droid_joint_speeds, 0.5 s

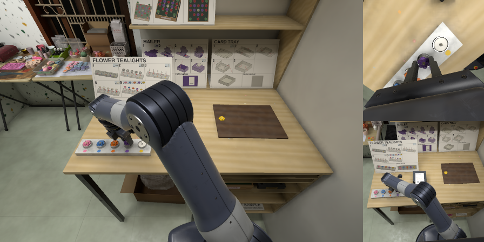R joints -42 46 66 -11 66 82, 496 336 57, 14 -11 -98, -59 -80 0, 30. Torso joints 424. Base. Head -6 45. Camera 22 146 632, 70 -7 -71, -10 -99 0

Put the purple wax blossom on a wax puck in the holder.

[0.00, 0.02, 0.01, 0.00, -0.03, -0.01, 0.61, 0.000, 0.000, 0.000, 0.000, 0.00, 0.00]
